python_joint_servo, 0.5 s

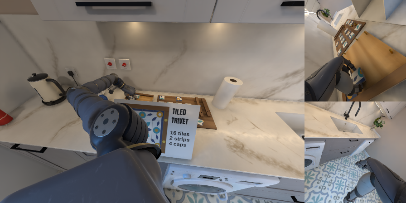R joints 13 62 27 121 68 -103 16, 425 -439 278, 0 0 -100, 100 0 0, 96, tips 15 -12 123, 21 106 124, 4 106 125, -13 107 122, -28 104 102. L joints 114 121 -122 63 123 -69 -107, 188 731 32, 10 18 -98, -80 59 3, 29, tips 16 -17 125, 15 -76 125, 7 -45 63, -10 -43 56, -22 -42 51. Torso joints 826. Base. Head 66 43. Camera 84 76 602, 30 67 -68, 91 -41 0
right.servo_j([0.221, 1.081, 0.473, 2.112, 1.185, -1.792, 0.281])
right.gripper.move(0.096)
right.move_thumb(0.015, -0.012, 0.123)
right.move_index(0.021, 0.106, 0.124)
right.move_middle(0.004, 0.106, 0.125)
right.move_ring(-0.013, 0.107, 0.122)
right.move_little(-0.028, 0.104, 0.102)
left.servo_j([1.995, 2.108, -2.132, 1.092, 2.139, -1.202, -1.868])
left.gripper.move(0.029)
left.move_thumb(0.016, -0.017, 0.125)
left.move_index(0.015, -0.076, 0.125)
left.move_middle(0.007, -0.045, 0.063)
left.move_ring(-0.010, -0.043, 0.056)
left.move_little(-0.022, -0.042, 0.051)
torso.move(0.826)
base.move(0.000, 0.000, 0.000)
head.move(1.150, 0.752)

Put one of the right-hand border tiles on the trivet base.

right.servo_j([0.222, 1.082, 0.472, 2.115, 1.186, -1.793, 0.284])
left.servo_j([1.827, 2.087, -2.050, 1.244, 1.981, -1.102, -1.701])
left.gripper.move(0.036)
left.move_thumb(0.016, -0.011, 0.125)
left.move_index(0.015, -0.081, 0.125)
left.move_middle(0.007, -0.044, 0.068)
left.move_ring(-0.010, -0.041, 0.060)
left.move_little(-0.022, -0.041, 0.055)
